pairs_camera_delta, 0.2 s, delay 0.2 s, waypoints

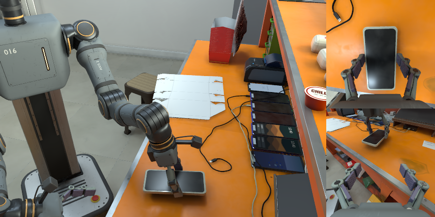R -166 255 696, 86 11 50, 38 52 -77, 100. L 44 207 787, 30 80 52, -6 56 -83, 83. Camera 650, 0 -83 -56

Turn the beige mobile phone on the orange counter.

R: position x=+0 y=+0 z=+0 rotation rx=-0.7 ry=-0.1 rz=-0.1 | L: position x=-41 y=+21 z=-26 rotation rx=-0.3 ry=-15.9 rz=-10.5 grip=-10
